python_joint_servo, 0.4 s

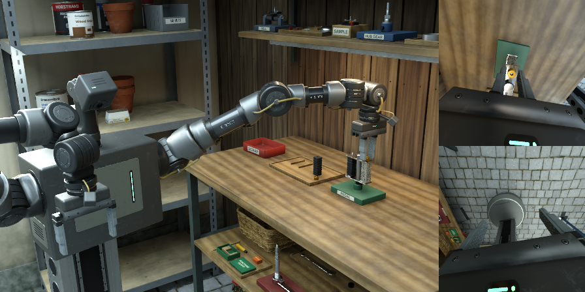R joints 138 29 -94 131 -74 44 -162, 351 -164 155, 0 0 -100, 0 -100 0, 110. L joints -46 140 -29 37 -24 84 -85, 468 764 154, -1 0 -100, -22 -98 0, 24. Torso joints 562. Base. Camera 1298 -552 679, -73 61 -30, 65 76 -4
right.servo_j([2.405, 0.497, -1.635, 2.292, -1.291, 0.765, -2.829])
right.gripper.move(0.110)
left.servo_j([-0.806, 2.440, -0.512, 0.652, -0.418, 1.472, -1.477])
left.gripper.move(0.024)
torso.move(0.562)
base.move(0.000, 0.000, 0.000)

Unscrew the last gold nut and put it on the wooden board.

right.servo_j([2.406, 0.497, -1.635, 2.291, -1.292, 0.766, -2.829])
left.servo_j([-0.749, 2.434, -0.600, 0.719, -0.057, 1.441, -1.880])
left.gripper.move(0.000)
